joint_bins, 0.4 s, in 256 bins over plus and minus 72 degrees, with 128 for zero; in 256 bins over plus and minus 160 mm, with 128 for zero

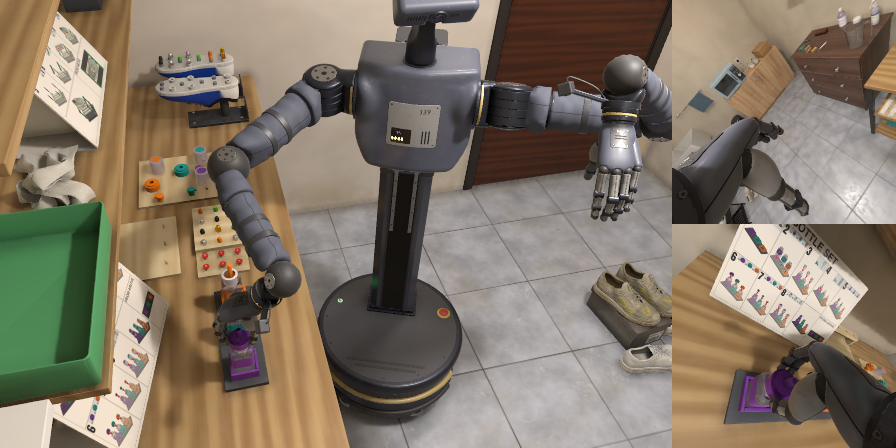R joints 80 35 -95 73 57 -101 130, 610 -327 123, 0 0 -100, 0 -100 0, 38, tips 14 20 124, 24 73 125, 5 73 125, -10 43 56, -22 41 51. L joints 113 79 -68 118 91 -98 39, 421 354 471, 0 0 -100, -100 0 0, 96, tips 15 12 123, 21 -106 124, 4 -106 125, -13 -107 122, -28 -104 102. Torso joints 740. Base. Camera 1352 -10 1184, -73 -10 -68, -15 99 1

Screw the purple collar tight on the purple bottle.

129 136 126 141 121 139 112 112 124 93 141 130 149 134 128 147 135 128 128 128 128 128 128 128 128 128 128 128 128 128 255 128 128 128 128 128 128 128 128 128 128 128 128 128 128 128 128 128 128 128
